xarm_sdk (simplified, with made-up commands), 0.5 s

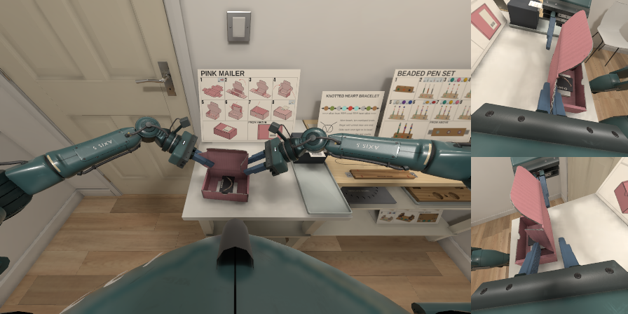R 449 -43 82, 7 81 -58, 100 -9 -2, 36. L 465 84 82, -8 -81 -59, -100 10 0, 2. Base. Head 0 46. Camera 110 0 476, 70 0 -72, 0 -100 0
right.set_servo_cartesian([448.5, -43.3, 82.3, -178.2, -54.8, 83.2])
right.set_gripper_position(282)
left.set_servo_cartesian([465.0, 84.1, 82.1, 180.0, -54.2, -95.4])
left.set_gripper_position(12)
base.move(0.0, 0.0, 0.0)
head.move(-0.1, 46.0)

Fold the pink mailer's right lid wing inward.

right.set_servo_cartesian([453.5, -33.5, 80.9, -178.3, -54.8, 83.1])
right.set_gripper_position(3)
left.set_servo_cartesian([465.3, 83.1, 81.1, 180.0, -54.1, -95.8])
left.set_gripper_position(0)
base.move(0.0, 0.1, 0.0)
